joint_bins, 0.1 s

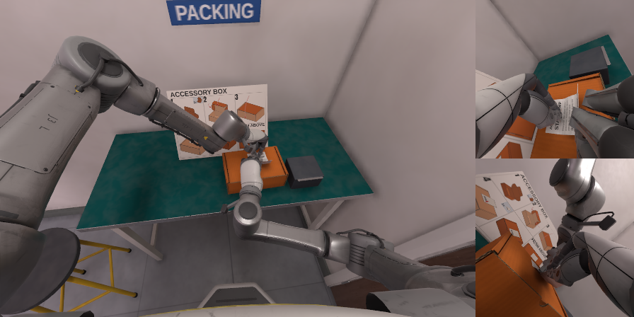R joints 22 23 -69 107 -58 -89 69, 555 -88 124, 69 -37 -63, 70 11 71, 0, tips 18 44 134, 24 54 135, 7 49 68, -11 47 60. L joints 94 24 -124 90 20 -11 98, 625 -112 98, -3 -7 -100, -57 82 -4, 0, tips 18 -44 133, 18 -54 135, 7 -47 73, -11 -45 65. Torso joints 800. Base. Head -3 50. Camera 133 -5 674, 64 -3 -77, -5 -100 0

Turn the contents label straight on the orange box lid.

128 127 129 128 130 128 127 0 128 128 128 128 127 127 128 128 128 128 128 128 128 129 129 131 127 125 128 0 128 128 128 128 128 128 128 128 127 128 128 128 128 128 128 128 128 128
